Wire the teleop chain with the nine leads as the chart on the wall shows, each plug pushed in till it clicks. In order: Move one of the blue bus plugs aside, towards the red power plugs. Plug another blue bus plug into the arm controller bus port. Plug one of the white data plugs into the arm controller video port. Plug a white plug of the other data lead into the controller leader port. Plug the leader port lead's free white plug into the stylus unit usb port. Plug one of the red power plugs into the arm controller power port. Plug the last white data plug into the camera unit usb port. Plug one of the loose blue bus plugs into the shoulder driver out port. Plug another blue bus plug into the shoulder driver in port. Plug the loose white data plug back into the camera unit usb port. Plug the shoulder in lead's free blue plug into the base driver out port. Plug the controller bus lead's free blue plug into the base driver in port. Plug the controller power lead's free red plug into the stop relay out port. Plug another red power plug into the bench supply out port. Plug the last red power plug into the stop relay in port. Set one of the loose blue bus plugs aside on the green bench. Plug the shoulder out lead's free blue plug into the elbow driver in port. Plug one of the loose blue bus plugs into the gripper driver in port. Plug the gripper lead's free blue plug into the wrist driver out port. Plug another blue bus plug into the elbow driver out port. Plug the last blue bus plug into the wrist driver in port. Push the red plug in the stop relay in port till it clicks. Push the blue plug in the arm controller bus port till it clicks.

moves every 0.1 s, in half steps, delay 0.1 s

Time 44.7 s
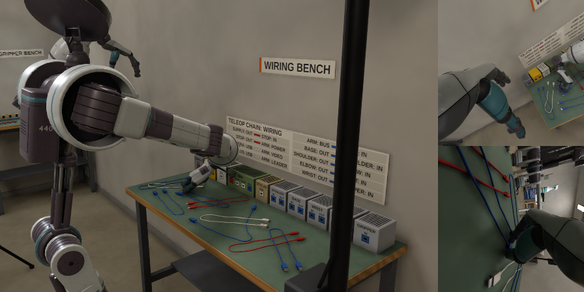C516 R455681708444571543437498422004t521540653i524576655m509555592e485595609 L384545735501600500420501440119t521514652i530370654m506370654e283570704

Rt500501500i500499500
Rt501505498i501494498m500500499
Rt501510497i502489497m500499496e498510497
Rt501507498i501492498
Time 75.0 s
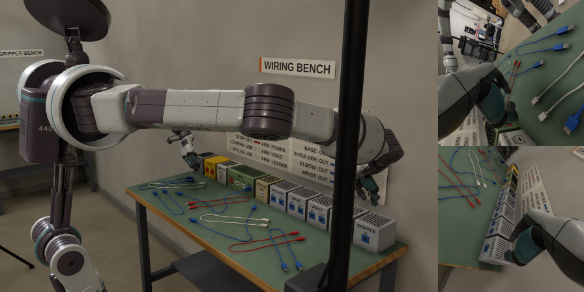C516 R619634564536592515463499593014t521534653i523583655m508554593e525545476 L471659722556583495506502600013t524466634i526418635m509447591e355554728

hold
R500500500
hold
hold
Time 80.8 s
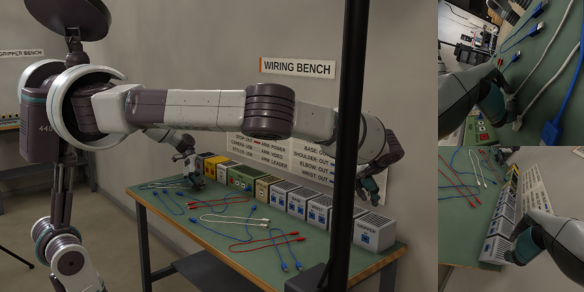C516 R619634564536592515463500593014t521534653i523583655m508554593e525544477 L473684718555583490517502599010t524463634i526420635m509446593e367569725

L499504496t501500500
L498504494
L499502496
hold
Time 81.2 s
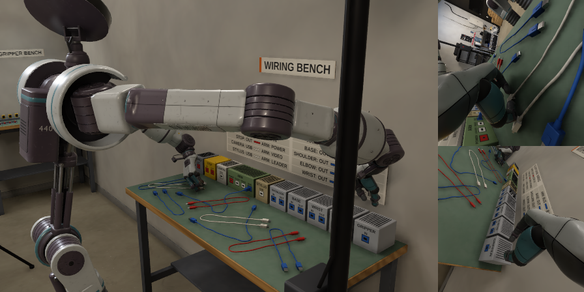C516 R619634564536592515463500593014t521534653i523583655m508554593e525544477 L473685717555583490517501599010t524463634i526421635m509446593e367569725

hold
Lt501500499
hold
hold
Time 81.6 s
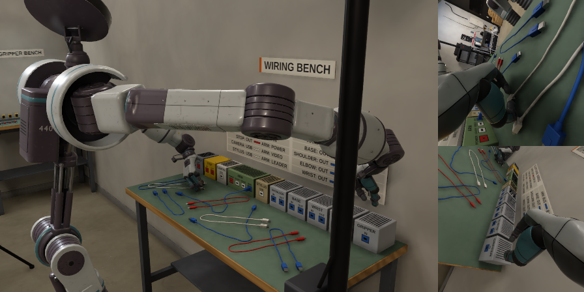C516 R619634564536592515463500593014t521534653i523583655m508554593e525544477 L473685717555583489517502599010t524463633i526421635m509446593e367570725

hold
hold
Lt500498501i500502501
L499502503t499496501i500504501
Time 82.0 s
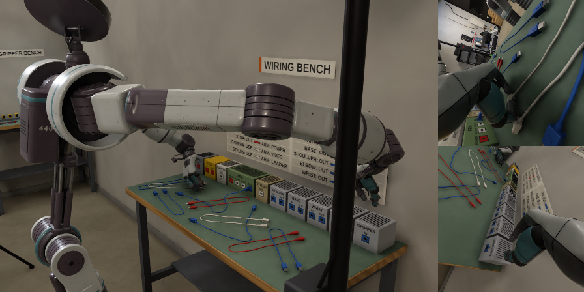C516 R619634564536592515463500593014t521534653i523583655m508554593e525544477 L473685717555583489517502599010t525463633i526421635m509446593e367570725

Li500505500
Lt500496500i501505500
Lt500497500i501505500
Lt500502500i500502500
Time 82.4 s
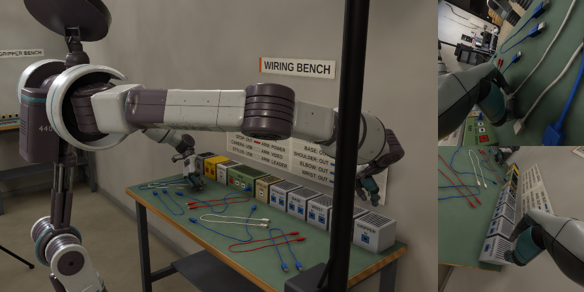C516 R619634564536592515463500593014t521534653i523583655m508554593e525544477 L473684717555583489517502599004t524459634i526425635m509446593e367570725

Lt501498498i501504498m500500498
Lt501493496i501508496m500501496
Lt501488494i502511494
L501500502t501489495i502510495m500500496
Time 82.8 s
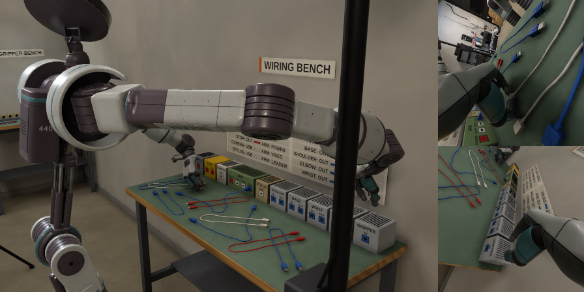C516 R619634564536592515463500593014t521534653i523583655m508554593e525544477 L473685717555583489517502599002t524459633i527427635m509446591e367570725

L501496502t501489495i502511495m500500496
L500492500m500500496
L500482500t501492497i501508496m500500496
L500476500t501496499i501505498m500500496
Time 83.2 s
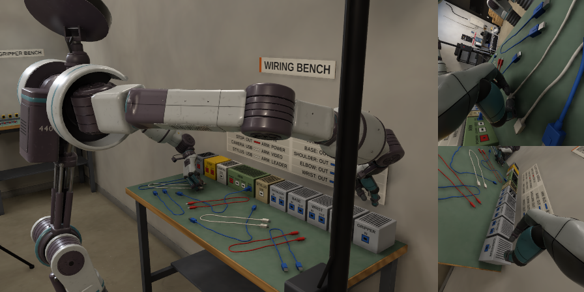C516 R619634564536592515463500593014t521534653i523583655m508554593e525544477 L473684717555583489516502599001t524458632i527427635m509446586e366569725

L500472500m500500496
L501474497m500500496
L500478500m500499497
L500486500
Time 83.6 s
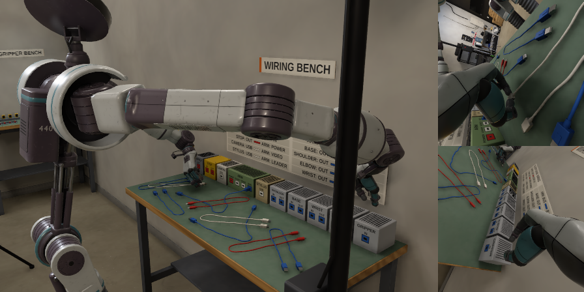C516 R619634564536592515463500593014t521534653i523583655m508554593e525544477 L473679717555583489516502599002t524458633i527427635m509446581e364566726

L500494500
hold
hold
L509486489497498499500
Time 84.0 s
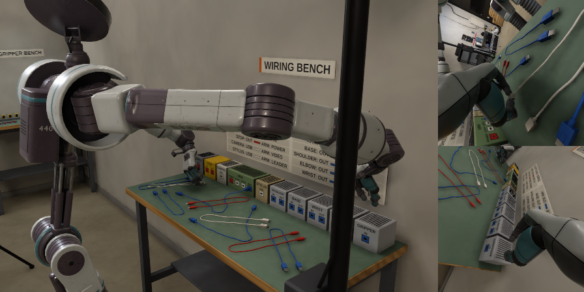C516 R619634564536592515463500593014t521534653i523583655m508554593e525544477 L473677717555583489516502599002t524458633i527427635m509445579e364565726

L519472475497496499500
L531466460497488499500
L540468449497480499500
L551472432496464498500t500495498m500499499e495478503
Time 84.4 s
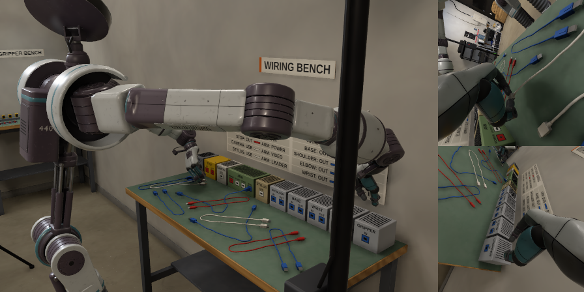C516 R619634564536592515463500593014t521534653i523583655m508554593e525544477 L477672711556583491511504599002t524458633i527427635m509445579e363563726

L563472421498452497500t500493498i501507497e498474504
L571474423498444497500t501492497i502508496
L580478433497442495500t501491496i501509495
L591486456497442495500t502490496i502510495
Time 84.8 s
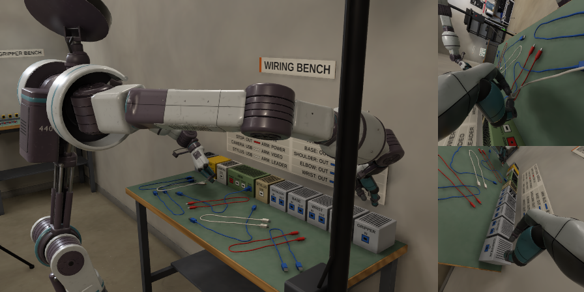C516 R619634564535592515463500593014t521534653i523583655m508554593e525544477 L491666698556582509477505597002t524458633i527427635m509444578e365558727

L595494477497444495500t502489495i502511494
L588502498498452494500
L574506510499464496500t501488495i502512494
L553508517499476496500
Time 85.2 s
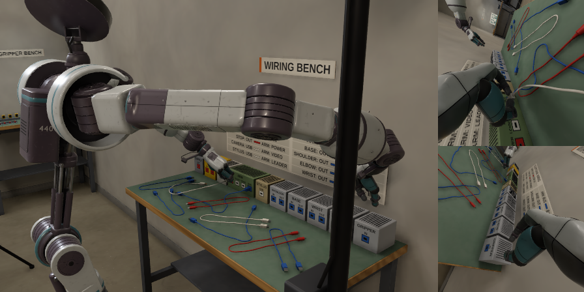C516 R619634564535592515463500593014t521534653i523583655m508554593e525544477 L509665695552581527444508583002t524458633i527427635m509444578e378555725

L536506517501486497500
L515506512
Lt502490495i502511494
Lt501494497i501508496
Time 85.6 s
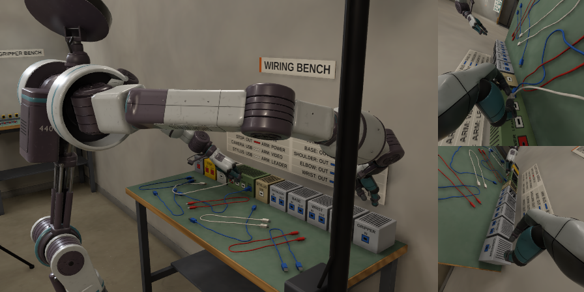C516 R619634564536592515463500593014t521534653i523583655m508554593e525544477 L515666698551580531438509578002t524458633i527427636m509444578e385556723

Lt501495498i501506497
hold
hold
hold
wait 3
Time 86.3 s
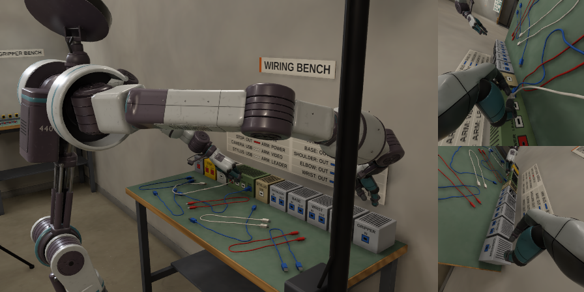C516 R619634564536592515463500593014t521534653i523583655m508554593e525544477 L515666698551580532438509578002t524458633i527427635m509444578e384556723

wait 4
L507514500497500502500
L512528499493498504500
L514536500492498506500
L515532504493500504500
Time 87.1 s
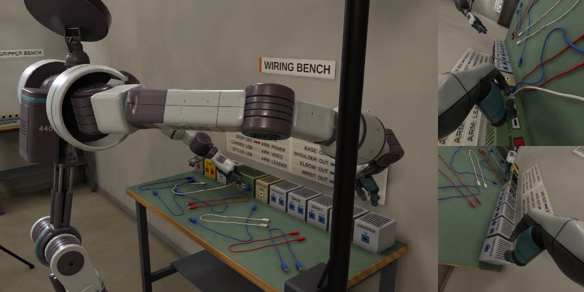C516 R619634564536592515463500593014t521534653i523583655m508554593e525544477 L516670698549582529437510577002t524458633i527427635m509444578e386558722

L514524507
L512518507498500501500t501494498i501507496
Lt501495499i501506497
hold
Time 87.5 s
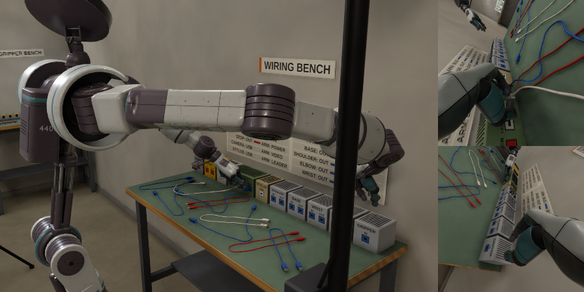C516 R619634564536592515463500593014t521534653i523583655m508554593e525544477 L519675699548584527437511577002t524458633i527427635m509444578e389563721

Lt501495498
L500502500
hold
hold
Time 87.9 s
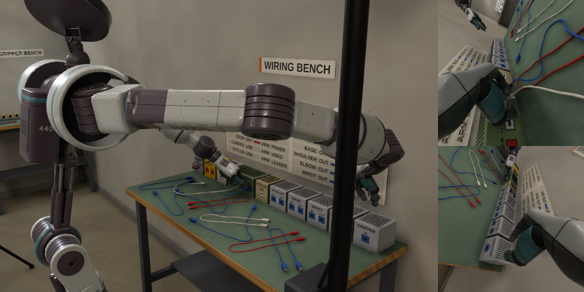C516 R619634564536592515463500593014t521534653i523583655m508554593e525544477 L519675699548584527437511577003t524459633i527427635m509444578e389563721

hold
hold
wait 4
L501500502501500502500t501492497i502508496m500500501
L503500505t501490496i502511495
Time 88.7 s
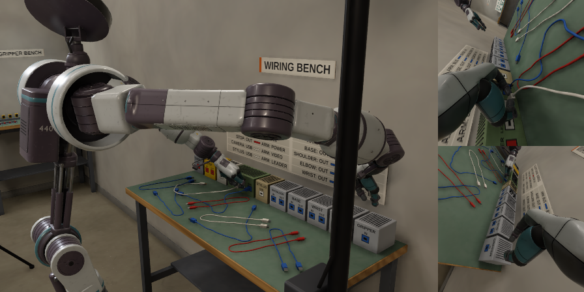C516 R619634564536592515463500593014t521534653i523583655m508554593e525544477 L519675699548584527437511577003t524459633i527427635m509444578e389563721

L506500506i502511494
L506500506t501489495
L507500503m500500499
L507498503
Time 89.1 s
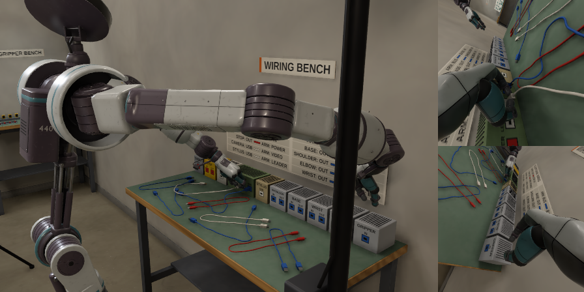C516 R619634564535592515463500593014t521534653i523583655m508554593e525544477 L520675700547584528437510577002t524458633i527427635m509444579e391563720

L504502502
L502502503
L502504503t502487494i503513493
Lt502485493i503515492
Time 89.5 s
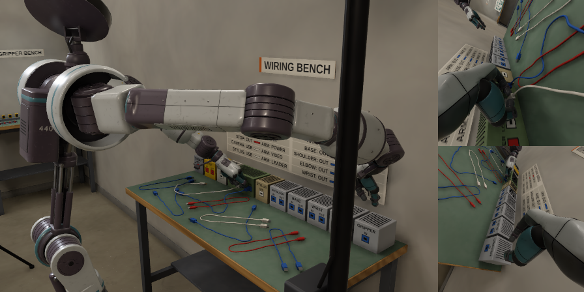C516 R619634564536592515463500593014t521534653i523583655m508554593e525544477 L521675700547584528437510577002t524458633i527427635m509444578e391563720

L504506502t502482492i503517490
L504504502500502500500t501485494i502514492
L505504504500504500500t501487495i501512493
L507504503501506502500t502485493i500515491
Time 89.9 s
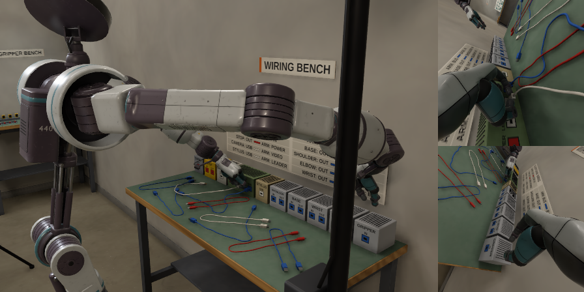C516 R619634564536592515463500593014t521534653i523583655m508554593e525544477 L521675701547584527437510577001t525458633i530428636m509444578e391564720

L509500506503506501500t503483492i502517490
L510498508502506499500t503480490i504519489
L511502509500504500500t502478488i503520487
L512504507500504500500t502477488i501521486
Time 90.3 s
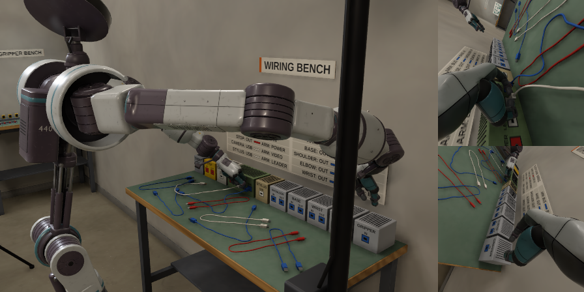C516 R619634564536592515463500593014t521534653i523583655m508554593e525544477 L522675701549584526441510580001t525458633i531428635m509444578e391564720

L517500510500504500500
L518502512500504500500
L519502514
L522502514
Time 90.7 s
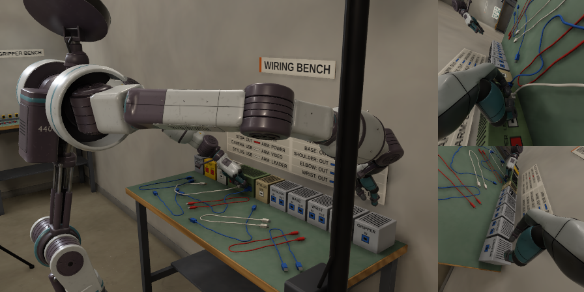C516 R618634564536592515463500593014t521534653i523583655m508554593e525544477 L522675701549584524443510582002t525458633i527428635m509444578e392565719

L522504514
L519504514
hold
hold
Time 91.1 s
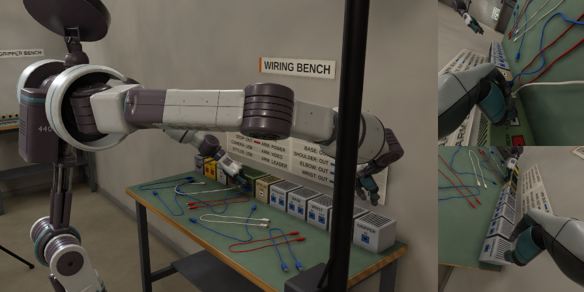C516 R619634564536592515463500593014t521534653i523583655m508554593e525544477 L523675702549584524444510582002t526458633i527428635m509444578e392566719

hold
L509504506
L503504501
L499504498
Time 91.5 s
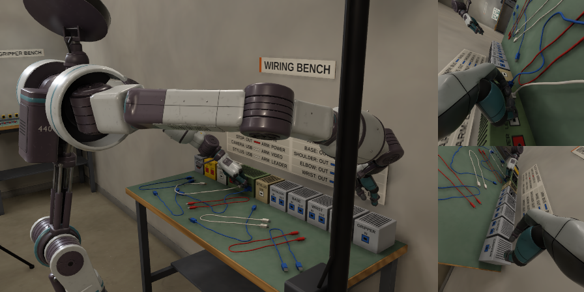C516 R619634564536592515463500593014t521534653i523583655m508554593e525544477 L523675702550583524444510582002t526458633i527428636m509444578e392566719

L495504496
hold
L497502495t502478488i504520487
hold
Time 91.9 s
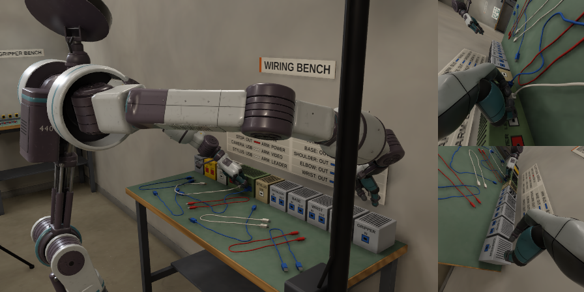C516 R619634564535592515463500593014t521534653i523583655m508554593e525544477 L523675702549583524443510582002t525458634i527428636m509444578e392566720

Lt503477487i504522486
L500500500500500500500
hold
hold
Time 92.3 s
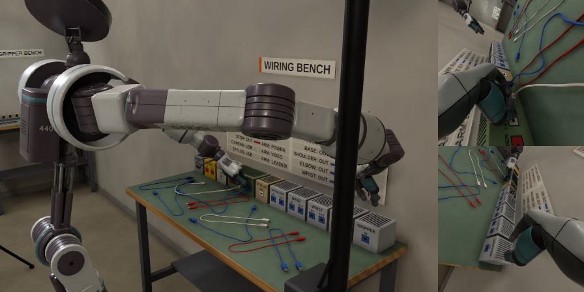C516 R619634564535592515463500593014t521534653i523583655m508554593e525544477 L523675702549584524443510582002t525458634i528428636m509444578e392566720

hold
L500500500
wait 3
Lt503478488i503521486
L499500498t502489495i501511494
L499502496t500501500i500501500
L498502494i500499500
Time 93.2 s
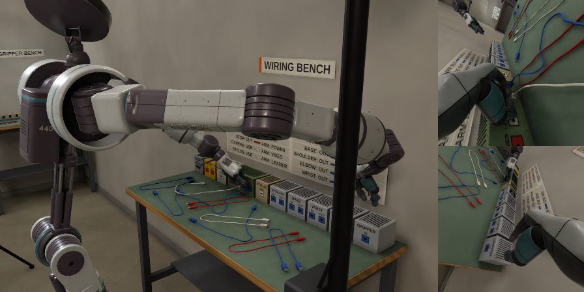C516 R619634564536592515463500593014t521534653i523583655m508554593e525544477 L523675702549584524443510582002t524458634i528428636m509444578e391566720

Lt500501500
Li500498500
Lt500501500i500498500
Lt500505500i500493500m500500502
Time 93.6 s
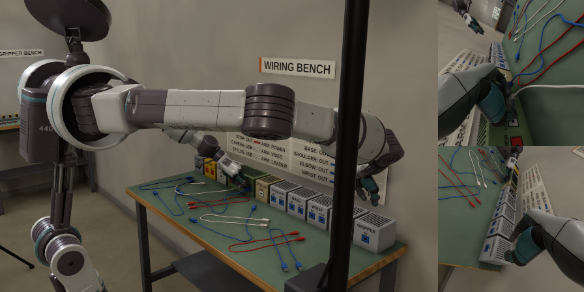C516 R619634564536592515463500593014t521534653i523583655m508554593e525544477 L522675701549583524443510582004t524460634i528427636m509444578e391565720

Lt501509499i499488499m500501507
Lt500508500i498487500m500502509
Lt500503500i498490500m500502509
Lt500499500i498495500m500500507
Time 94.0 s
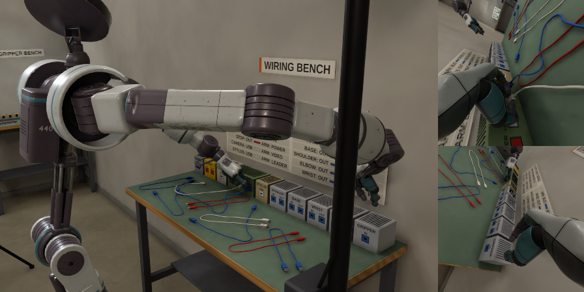C516 R619634564536592515463500593014t521534653i523583655m508554593e525544477 L522675701549584524443510582016t525468633i527417635m509446585e391566720

Lm500499505
Li499500500
Lt500499500
Li500501501m500500501
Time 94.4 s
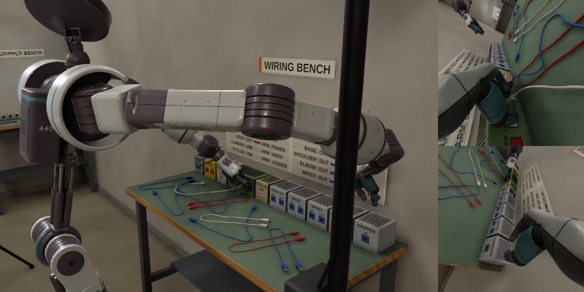C516 R619634564536592515463500593014t521534653i523583655m508554593e525544477 L522675701549584524443510582017t524467633i525413634m509445592e391566720

Li500502501
Li500502501
Li500502501
Li500502500
hold
Li500502500
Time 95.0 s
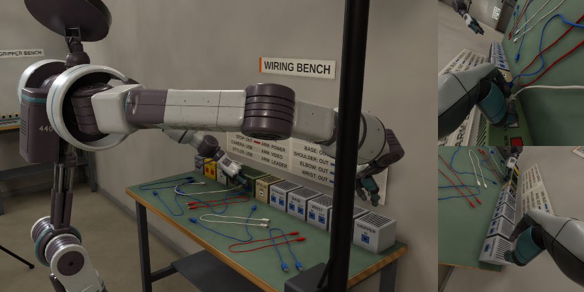C516 R619634564536592515463500593014t521534653i523583655m508554593e525544477 L522675701549584524443510582015t525466633i525417636m509446593e391566720

hold
L492492496500502500500
L482480488
L474466476500504500500
L469460465i500499500
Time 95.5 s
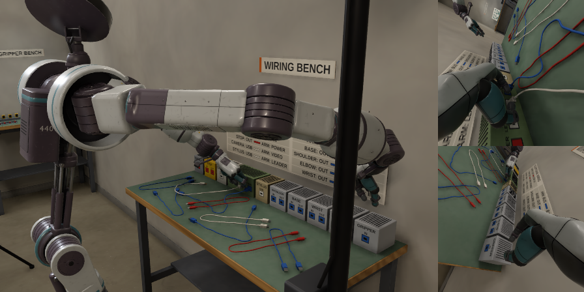C516 R619634564535592515463500593014t521534653i523583655m508554593e525544477 L520673699550583524444510582014t524466633i526418636m509446593e390564720

L475464449501510502500
L494470431501520502500
L518476413501530502500
L537482395502538503500
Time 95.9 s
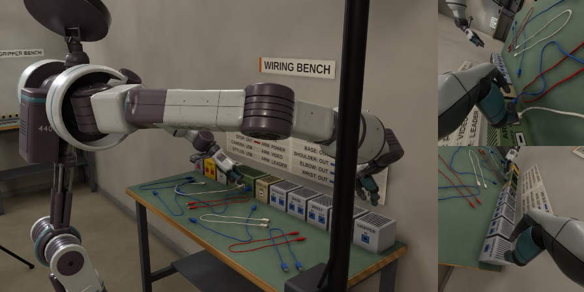C516 R619634564536592515463500593014t521534653i523583655m508554593e525544477 L517666688552583520452509587014t524466633i526417636m509446593e389556722

L548486385504544502500
L550490381503546501500
L548498383503548501500
L547502381503548501500
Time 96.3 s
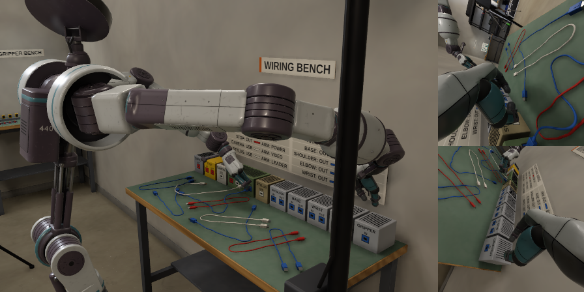C516 R619634564535592515463500593014t521534653i523583655m508554593e525544477 L527663664555583505481506598014t524466633i526417636m509446593e404554716

L548506383504546499500
L548510385504544499500
L543512396503538498500
L538512414502532499500
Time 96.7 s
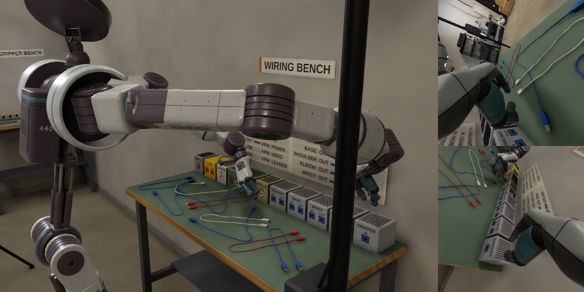C516 R619634564536592515463500593014t521534653i523583655m508554593e525544477 L537665640554583490513503599014t524466633i526417636m509446593e422558704

L528510438502524499500
L519506456502518499500
L508502476502510499500
L503500491500504500500
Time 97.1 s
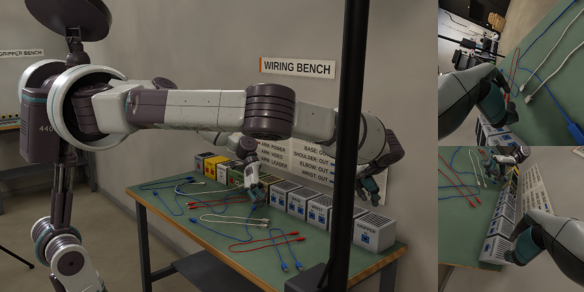C516 R619634564536592515463500593014t521534653i523583655m508554593e525544477 L542666627553583482529502596014t524466633i526417636m509446593e433563694

hold
R500500500
hold
L502512499500498500500
L503530498500494500500
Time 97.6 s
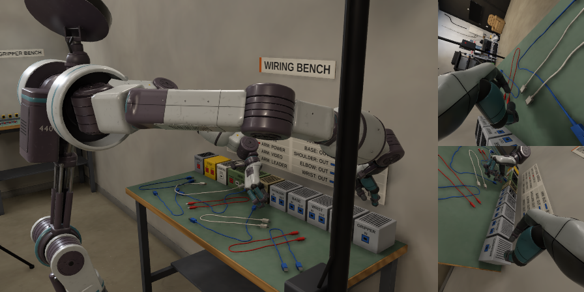C516 R619634564536592515463500593014t521534653i523583655m508554593e525544477 L542666626552583482530502595014t524466633i526417636m509446593e434563693

L505546497500492500500
L503550498500492500500
L504542499
L501536497
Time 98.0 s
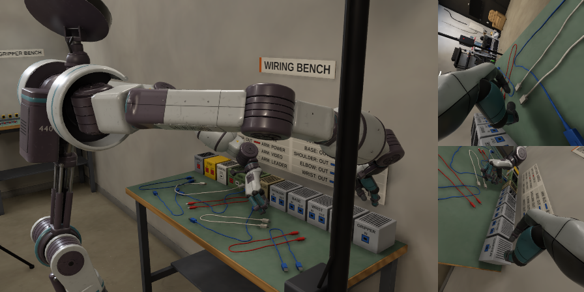C516 R619634564536592515463500593014t521534653i523583655m508554593e525544477 L543674626553583484526502597014t524466633i526417636m509446593e435569691

L499522498501498497500
L499512498
hold
hold
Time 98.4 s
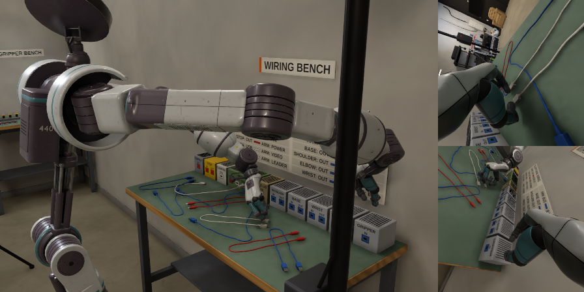C516 R619634564536592515463500593014t521534653i523583655m508554593e525544477 L543679626554583485524502597014t524466633i526417636m509446593e434573690

Li500501500
L500506500
L501512502501500502500t500497499i500503499m500500499
L499518503t500498500i500502500m499500500
L501516502t500499500i500501500m499500500
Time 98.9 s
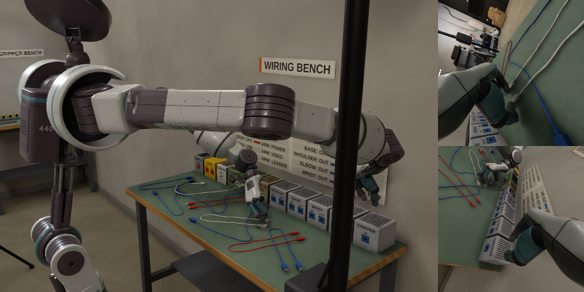C516 R619634564536592515463500593014t521534653i523583655m508554593e525544477 L543681626554583485524502597013t524466633i526419635m509446593e435574690

L501514504500496500500t500498499i501503499m500500498
L503508508500492500500t500499500i500501500m501500500
L501508509500490500500i500502499
L499510506i500499501
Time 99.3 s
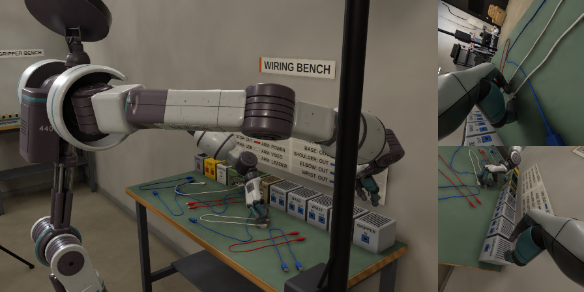C516 R619634564536592515463500593014t521534653i523583655m508554593e525544477 L544683627554583487522502598009t525463633i526421635m508446591e435576689

L499510503500496500500i500499500
L501506502
hold
hold
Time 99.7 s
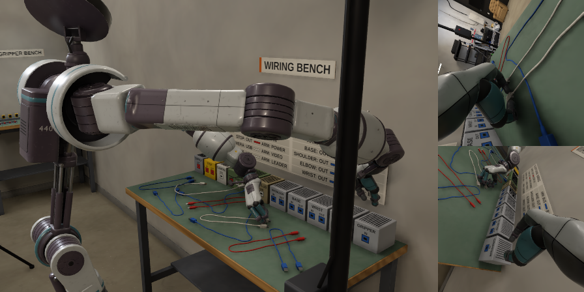C516 R619634564536592515463500593014t521534653i523583655m508554593e525544477 L543685628554583488518502598009t524463633i526420635m509446592e434576690

L500502500i500500501
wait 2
L501502497t500499501i500501501
L502500496t500496500i501504500
Li501505500
Lt500496500i501505500
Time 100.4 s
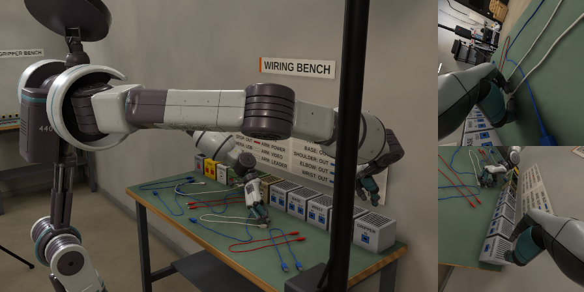C516 R619634564536592515463500593014t521534653i523583655m508554593e525544477 L543684628554583488518502598008t524462633i526422635m509446592e434576690

Li500504500
Lt500500499i500501499
Lt501496497i501505497m500500498
L500502500t501491495i502509495m500501496
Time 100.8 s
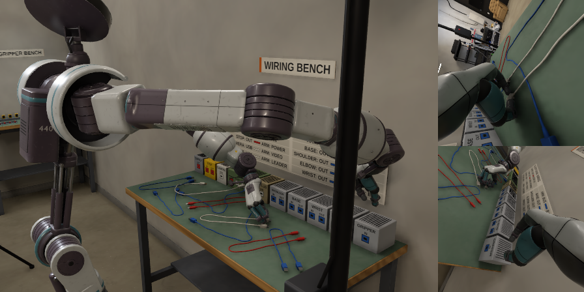C516 R619634564536592515463500593014t521534653i523583655m508554593e525544477 L544684627554583488519502598003t524459634i527426635m509446592e434576690

Lt501495498i501505498
Lt500496499i500504499m500500496
L500496500m500500496
L500490500m500500496
